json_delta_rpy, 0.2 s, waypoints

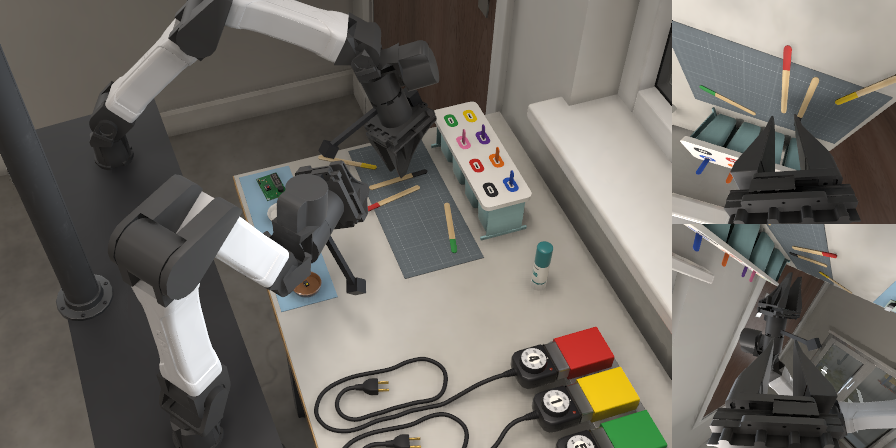R 399 -46 156, 64 75 -14, -73 55 -40, 27. L 512 66 60, 31 -14 -94, -27 94 -22, 27. Camera 79 -955 1171, 20 63 -75, 94 -35 -5

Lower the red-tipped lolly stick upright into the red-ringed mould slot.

{"right": {"position": {"x": -1.9, "y": -0.5, "z": 0.5}, "rotation": {"roll": -0.2, "pitch": -0.3, "yaw": 0.3}}, "left": {"position": {"x": 7.9, "y": -8.8, "z": -4.9}, "rotation": {"roll": 9.6, "pitch": -7.2, "yaw": -5.0}, "grip": 0.35}}
